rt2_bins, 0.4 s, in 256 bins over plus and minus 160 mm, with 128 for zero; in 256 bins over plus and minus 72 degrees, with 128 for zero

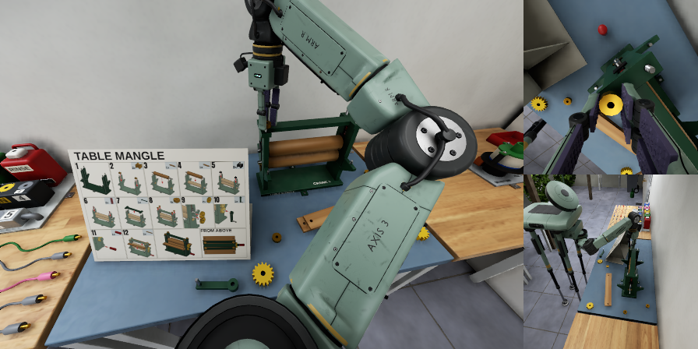R 691 -110 281, 0 1 -100, 77 -64 -1, 25. Base. Camera 237 -15 513, 72 -13 -68, -18 -98 0

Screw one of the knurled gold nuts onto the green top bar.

0 128 128 125 128 127 188 222 128 128 128
